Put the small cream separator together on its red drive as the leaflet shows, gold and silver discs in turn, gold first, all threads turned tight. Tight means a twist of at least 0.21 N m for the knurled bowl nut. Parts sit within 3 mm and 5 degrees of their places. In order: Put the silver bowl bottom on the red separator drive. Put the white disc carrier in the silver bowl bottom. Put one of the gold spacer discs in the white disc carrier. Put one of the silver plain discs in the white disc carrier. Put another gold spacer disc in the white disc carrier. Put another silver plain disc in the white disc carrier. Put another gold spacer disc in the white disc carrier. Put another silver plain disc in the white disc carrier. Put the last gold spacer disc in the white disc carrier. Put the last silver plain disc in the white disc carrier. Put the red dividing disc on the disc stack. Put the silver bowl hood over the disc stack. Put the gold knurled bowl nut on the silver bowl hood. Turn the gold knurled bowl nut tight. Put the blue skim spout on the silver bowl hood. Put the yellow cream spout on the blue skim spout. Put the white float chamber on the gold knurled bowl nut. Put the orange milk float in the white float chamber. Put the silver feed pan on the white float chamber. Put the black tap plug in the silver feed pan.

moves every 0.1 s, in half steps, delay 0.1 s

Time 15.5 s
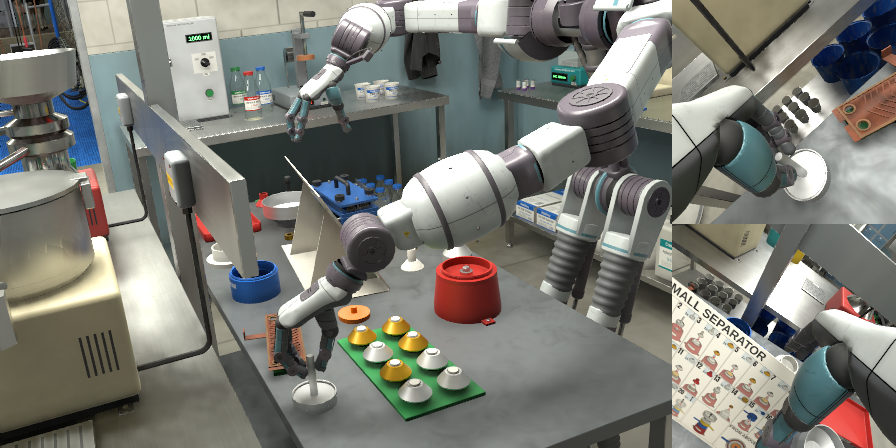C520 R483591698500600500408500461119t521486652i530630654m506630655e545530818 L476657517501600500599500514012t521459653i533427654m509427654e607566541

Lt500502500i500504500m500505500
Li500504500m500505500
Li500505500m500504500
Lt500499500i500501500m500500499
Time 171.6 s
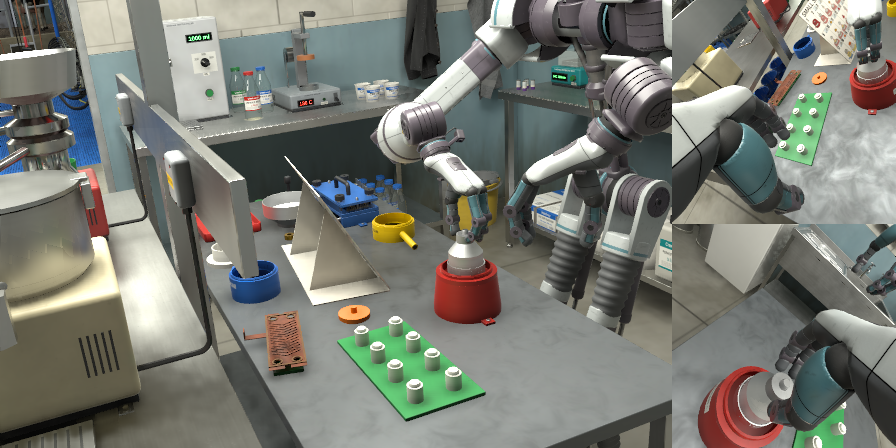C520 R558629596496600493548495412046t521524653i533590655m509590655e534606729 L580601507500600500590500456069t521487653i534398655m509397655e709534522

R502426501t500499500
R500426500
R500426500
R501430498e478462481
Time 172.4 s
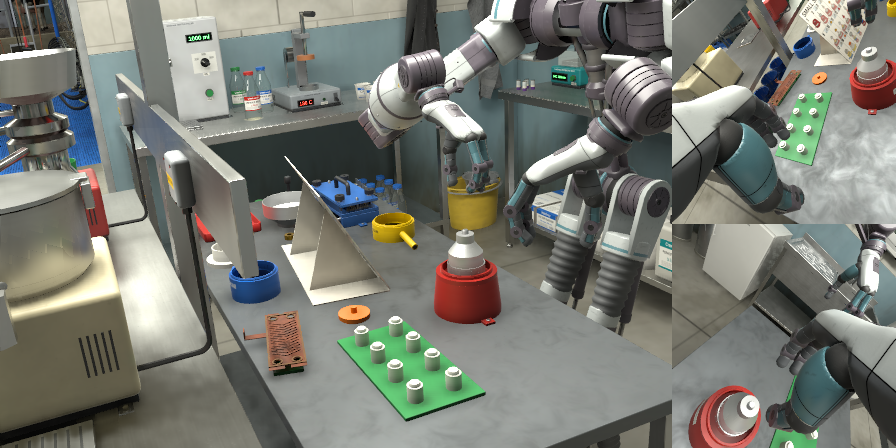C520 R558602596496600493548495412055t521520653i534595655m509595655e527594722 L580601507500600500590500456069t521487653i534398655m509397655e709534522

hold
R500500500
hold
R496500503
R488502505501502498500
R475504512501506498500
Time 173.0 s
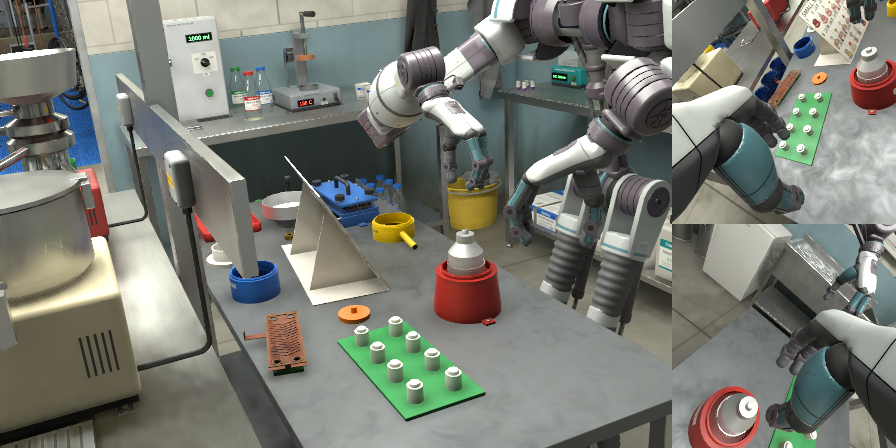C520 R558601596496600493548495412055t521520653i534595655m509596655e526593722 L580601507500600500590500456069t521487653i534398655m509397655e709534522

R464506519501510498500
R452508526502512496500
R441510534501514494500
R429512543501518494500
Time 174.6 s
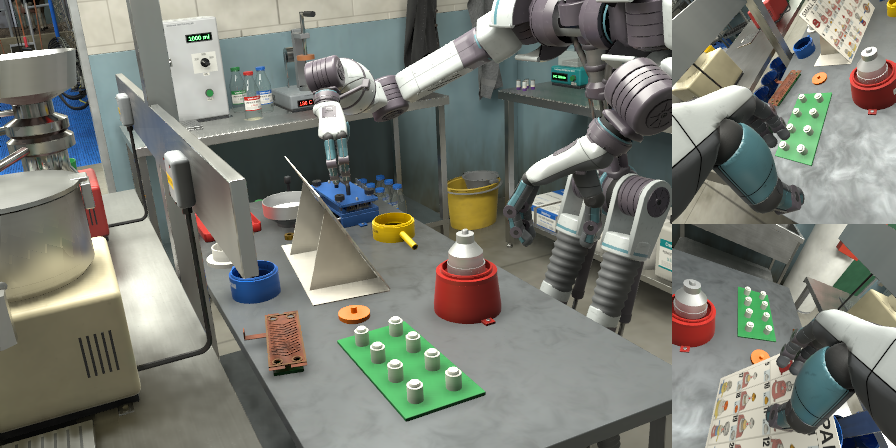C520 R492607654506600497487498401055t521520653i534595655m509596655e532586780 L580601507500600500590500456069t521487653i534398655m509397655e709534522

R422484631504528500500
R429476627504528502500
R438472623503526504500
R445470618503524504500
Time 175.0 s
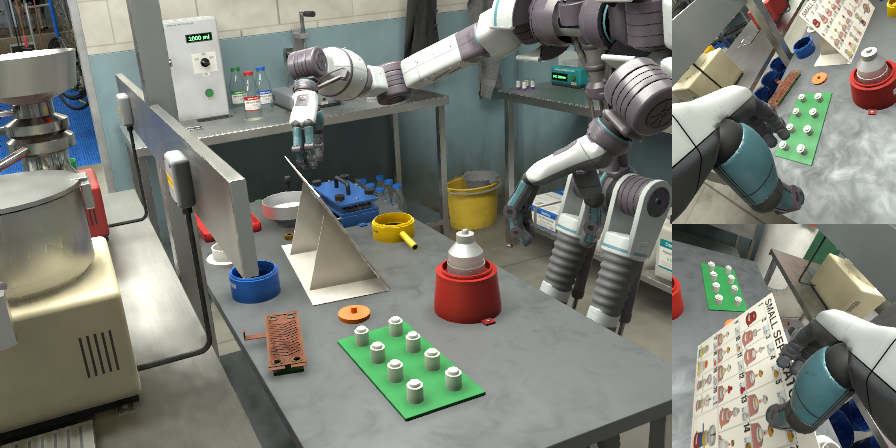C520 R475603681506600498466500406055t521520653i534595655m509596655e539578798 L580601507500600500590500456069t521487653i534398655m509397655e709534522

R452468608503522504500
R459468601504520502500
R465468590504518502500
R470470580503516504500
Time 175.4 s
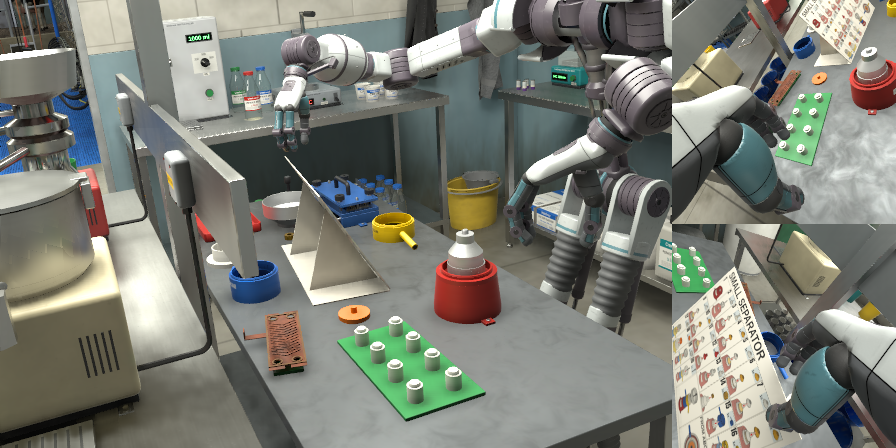C520 R465596705503600498451500413055t521520653i534595655m509596655e546569812 L580601507500600500590500456069t521487653i534398655m509397655e709534522

R478474565503512504500
R484478555503510504500
R487482541503508504500
R492486527502506501500
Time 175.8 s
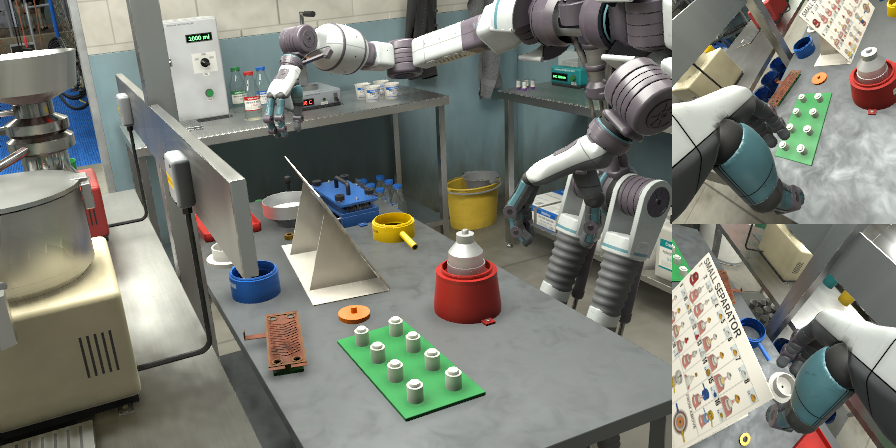C520 R460591720501600499443500418055t521520653i534595655m509596655e551563819 L580601507500600500590500456069t521487653i534398655m509397655e709534522

R495492513
R498498504
hold
hold
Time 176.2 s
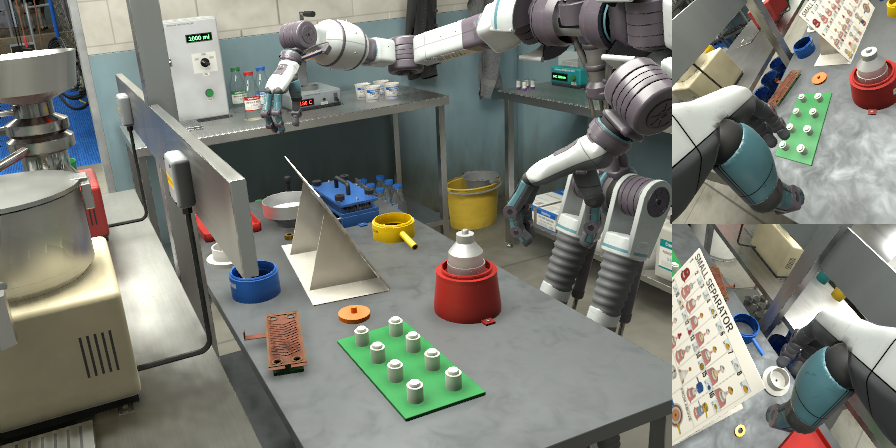C520 R458589724500600500441500419055t521520653i534595655m509596655e552561820 L580601507500600500590500456069t521487653i534398655m509397655e709534522

hold
R500474500t500503500i500497500m500497500
R500446500t500504500i500498500m500499500
R500418500t501509499i500496499m500496499
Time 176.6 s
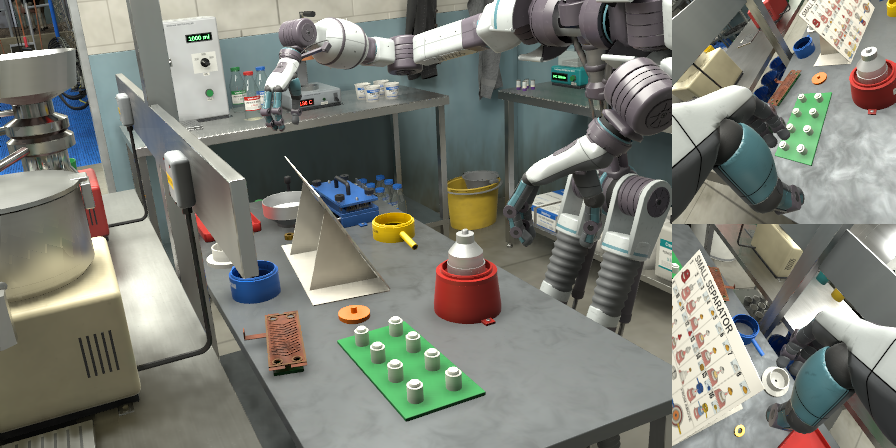C520 R458585724500600500441500419052t521522653i534593655m509594655e552561820 L580601507500600500590500456069t521487653i534398655m509397655e709534522

R500408500t500501500i500499500m500499500
R499398502
R499400502500502500500
R494420503500508500500
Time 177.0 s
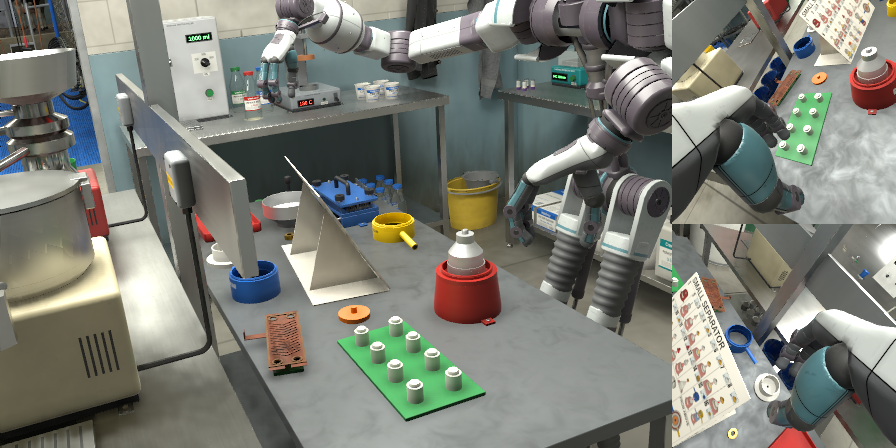C520 R458565724500600500441500420048t522524653i534592655m509593654e547557817 L580601507500600500590500456069t521487653i534398655m509397655e709534522

R490450506500516500500
R489490508500526500500
R489524508502534501500
R488556509502538501500
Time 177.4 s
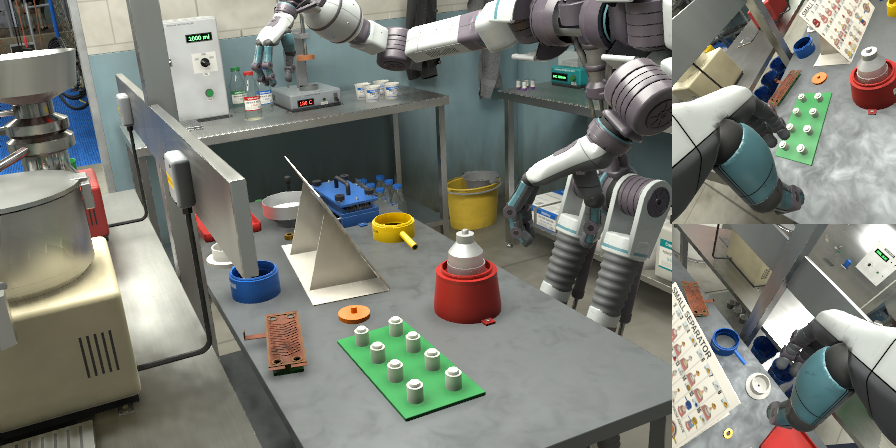C520 R456558725500600500430500429048t521524653i534592655m509593655e544555815 L580601507500600500590500456069t521487653i534398655m509397655e709534522

R488572509499538502500e525504525
R488586509499538502500e526506523
R487594511500538500500e523512517
R486596508499538502500
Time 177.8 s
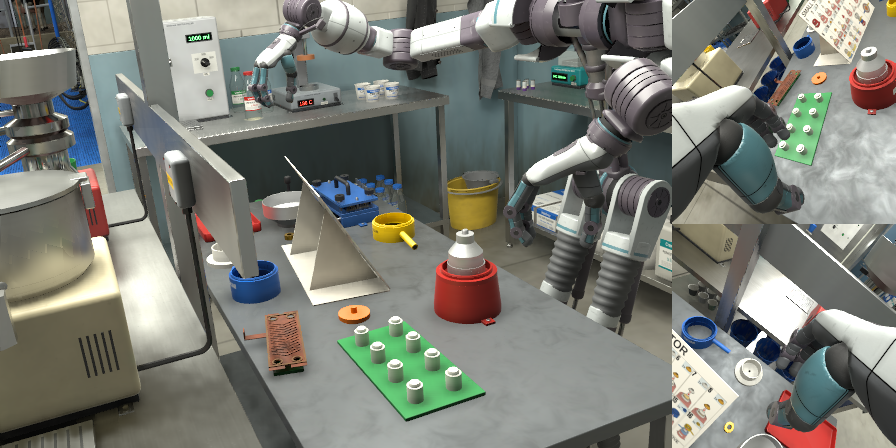C520 R454574727500600500413500451048t521524653i534592655m509593655e549556819 L580601507500600500590500456069t521487653i534398655m509397655e709534522

R487602507501536503500
R490600506502524501500
R493596505500512500500
R493594505
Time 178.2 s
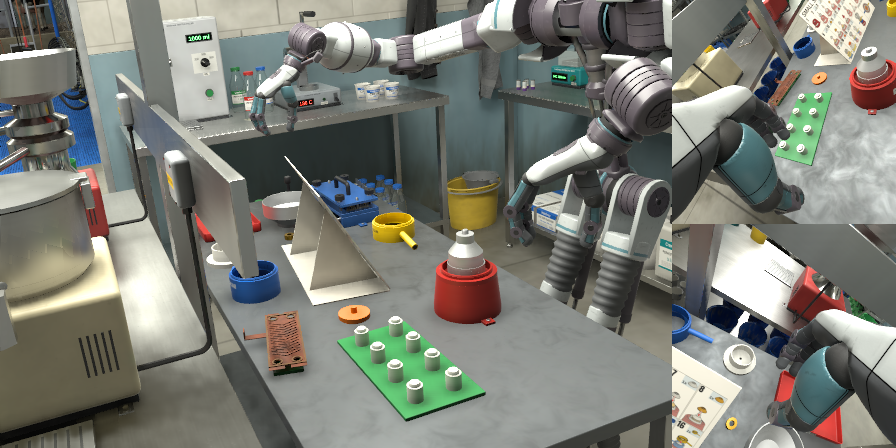C520 R451594729500600500404500471048t521524653i534592655m509593655e552561820 L580601507500600500590500456069t521487653i534398655m509397655e709534522

R494592506
R495588504
R495586504e507520499
R495584502e505520498
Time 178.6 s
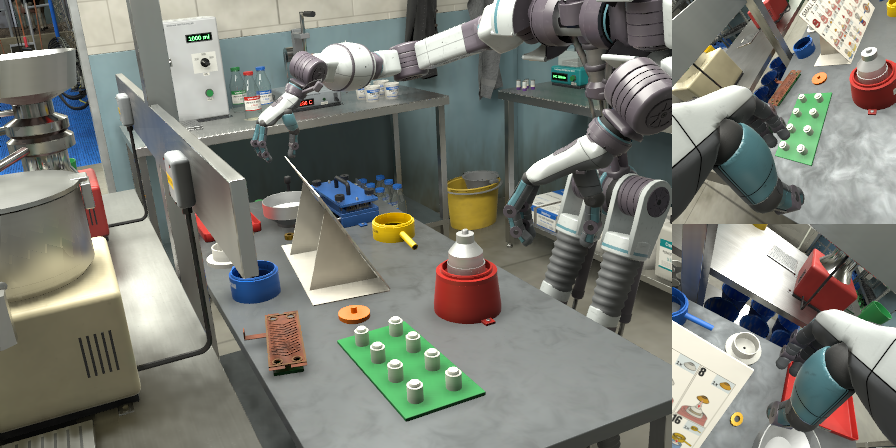C520 R450613730500600500404500472048t521524653i534592655m509593655e554566821 L580601507500600500590500456069t521487653i534398655m509397655e709534522

R495584504e506522497
R495584504e506526494
R496584503
R496588503
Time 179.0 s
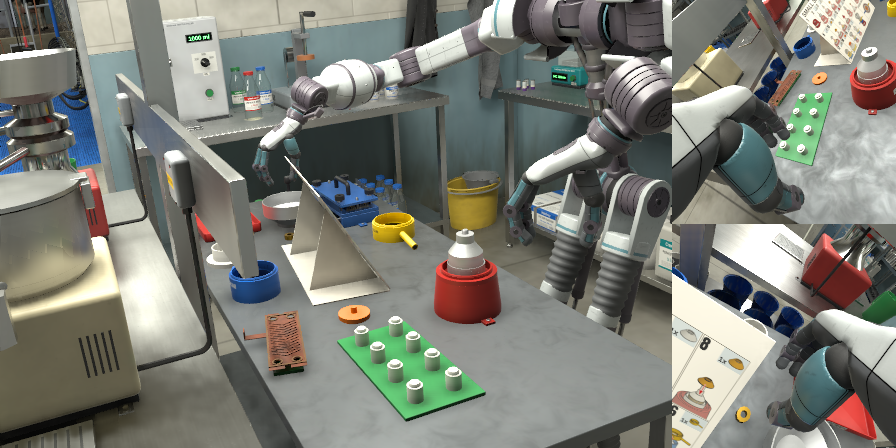C520 R449631731500600500404500472048t521524653i534592655m509593655e555571820 L580601507500600500590500456069t521487653i534398655m509397655e709534522

R496582503
R496568503
R497552501
R497526501
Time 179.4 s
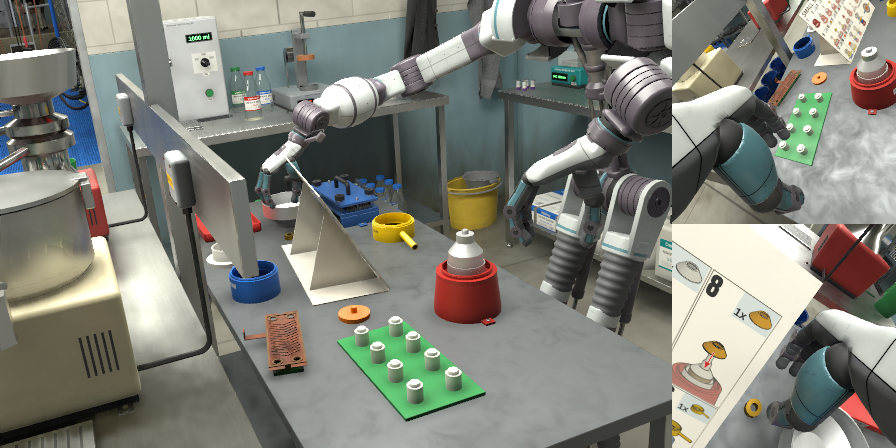C520 R448647731500600500404500472048t521524653i534592655m509593655e556577817 L580601507500600500590500456069t521487653i534398655m509397655e709534522

R500510500
hold
hold
R504524500
R507550499
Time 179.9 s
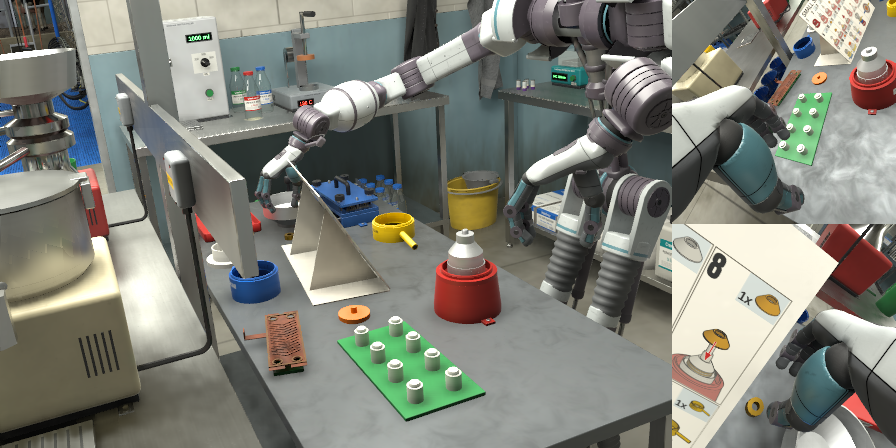C520 R448649731500600500404500472048t521524653i534592655m509593655e557579817 L580601507500600500590500456069t521487653i534398655m509397655e709534522

R511572501500502500500
R508572502
R507568499e504524489
R503556499
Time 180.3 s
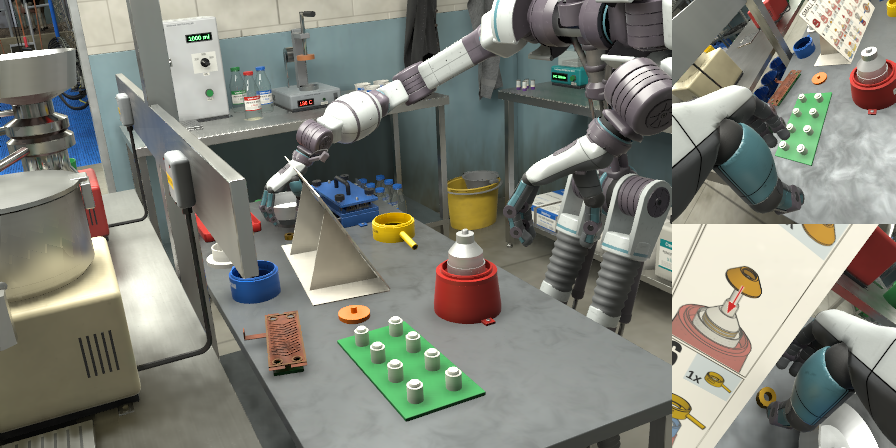C520 R450662731500600500404500473048t521524653i534592655m509593655e558584815 L580601507500600500590500456069t521487653i534398655m509397655e709534522

R500540500
R500530500
R501516498
hold
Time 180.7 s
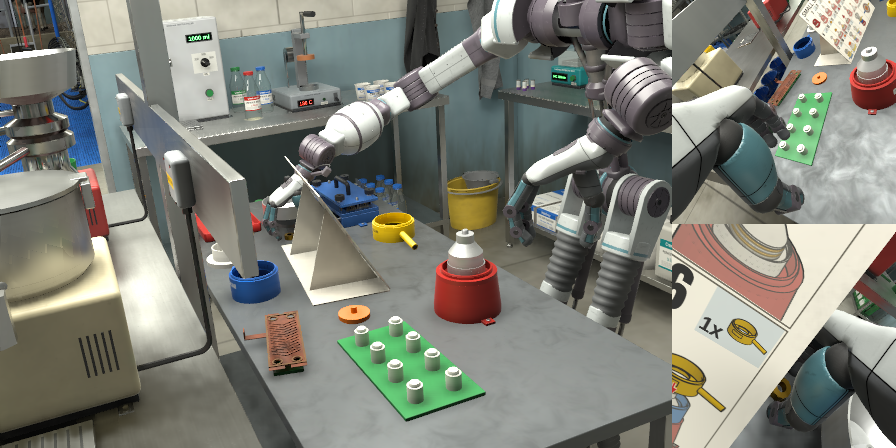C520 R450671731500600500404500473048t521524653i534592655m509593655e559588813 L580601507500600500590500456069t521487653i534398655m509397655e709534522

hold
Rt500501500i500498500m500498500
R499502502500498500500t500504500i500494500m500495500
hold
R499502502500500500500t500504500i500494500m500495500
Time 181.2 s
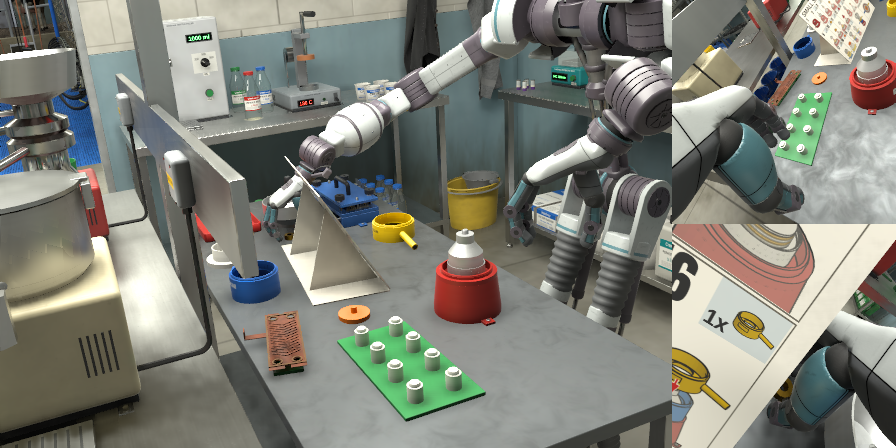C520 R450672731500600500404500472046t521524653i534590655m509591655e559588813 L580601507500600500590500456069t521487653i534398655m509397655e709534522

Rt500504500i500494500m500495500
Rt500504500i500494500m500495500
Rt500505500i500494500m500495500
Rt500505500i500494500m500495500
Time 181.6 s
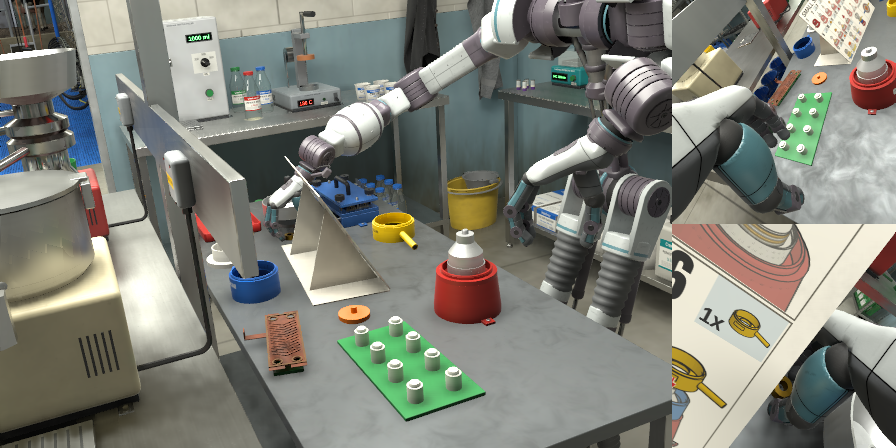C520 R450672731500600500404500472035t521528653i534582655m509584655e558588813 L580601507500600500590500456069t521487653i534398655m509397655e709534522

Rt500506500i500494500m500495500
Rt500506500i500494500m500495500
Rt500506500i500494500m500495500
Rt500501500i500499500m500495500
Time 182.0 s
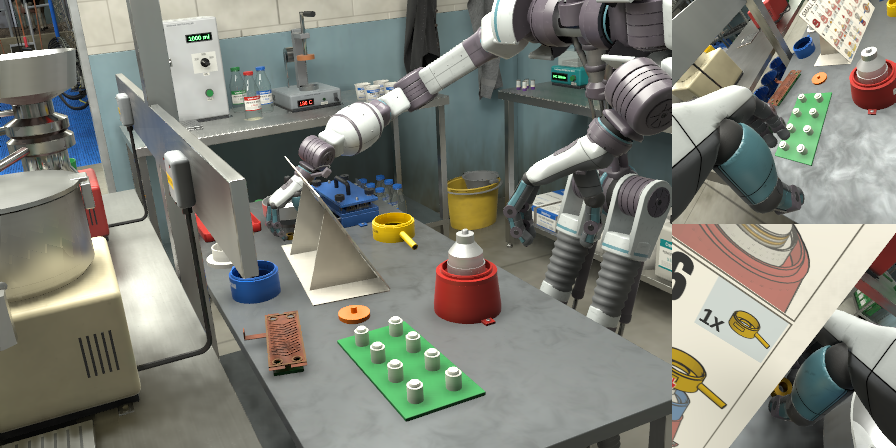C520 R450672731500600500404500472025t521532654i534576655m509578655e558588813 L580601507500600500590500456069t521487653i534398655m509397655e709534522

Rt500504499i499497499m500499500
Rt500509498i499495498m500498499
R500500500t501513497i499493498m500497498
R500478500t501516496i499492497m500495497
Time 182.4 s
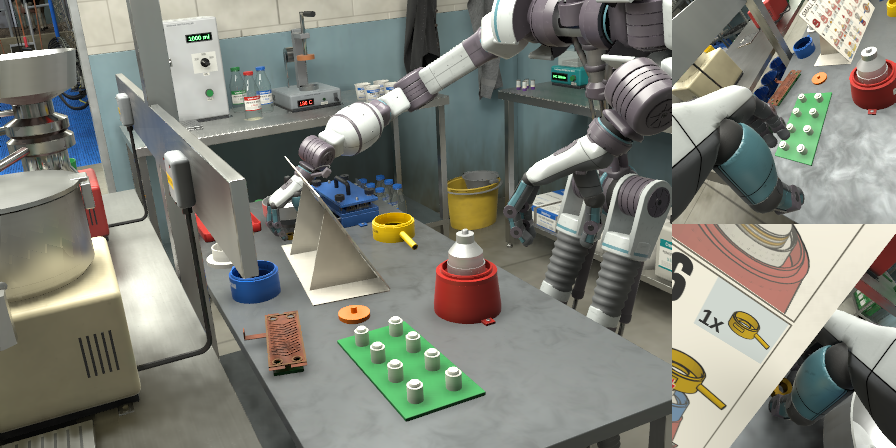C520 R450672731500600500404500472023t521532654i534574655m509576655e558588813 L580601507500600500590500456069t521487653i534398655m509397655e709534522

R500452500
R498420499t501514497
R501406498i498492498
R500396500
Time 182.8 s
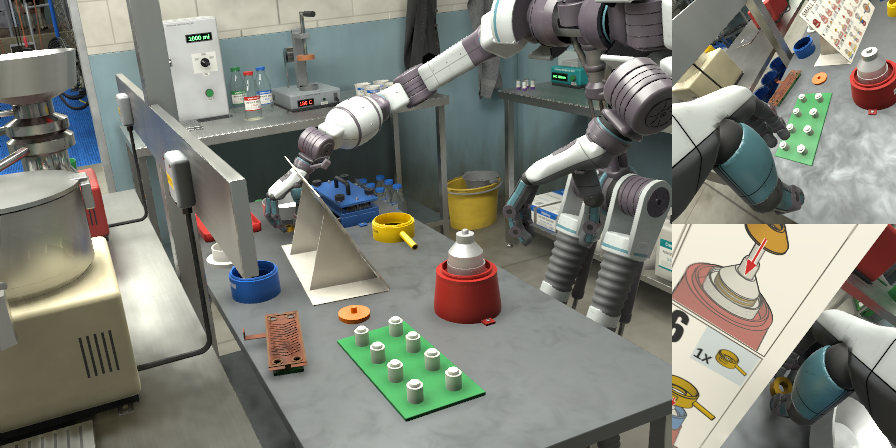C520 R450663731500600500404500472021t521534653i535574655m509576654e558584815 L580601507500600500590500456069t521487653i534398655m509397655e709534522

R500398500
R500398500
R499398502e492454514
R499398502e492454514
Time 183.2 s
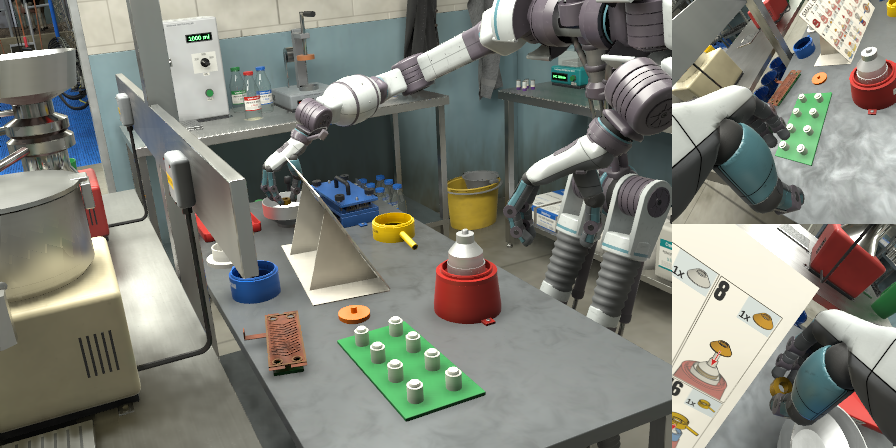C520 R450641731499600500404499472021t521534653i534574655m509576654e557576819 L580601507500600500590500456069t521487653i534398655m509397655e709534522

R500396500
R501400498
R501396498
R506398494
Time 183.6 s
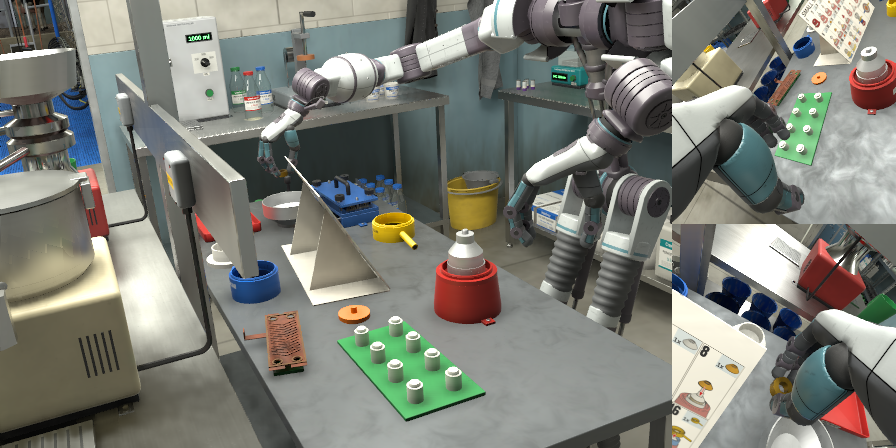C520 R450620731500600500404500472021t521534653i534574655m509576654e556567822 L580601507500600500590500456069t521487653i534398655m509397655e709534522

R513406484
R523428469500490500500
R536454454502480501500
R549482440500470500500
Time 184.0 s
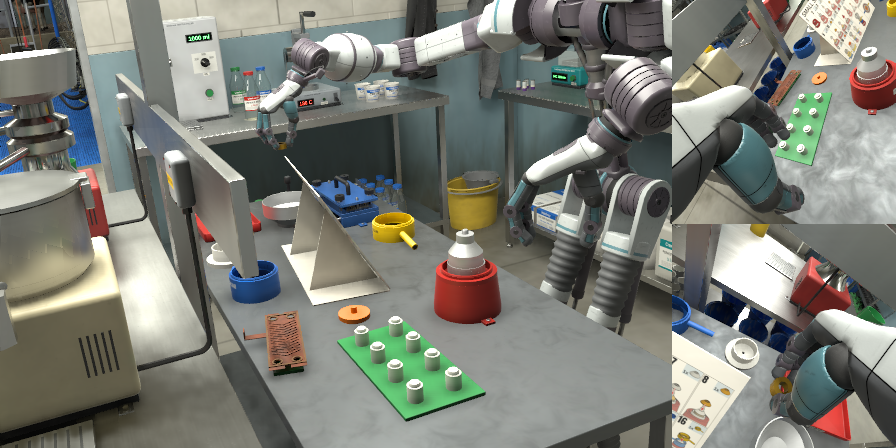C520 R453601728499600500405499470021t521534653i534574655m509576654e554563822 L580601507500600500590500456069t521487653i534398655m509397655e709534522

R556498430501466498500
R564510421499464497500
R566514415498462499500e488514484
R567516414498462499500t503514497
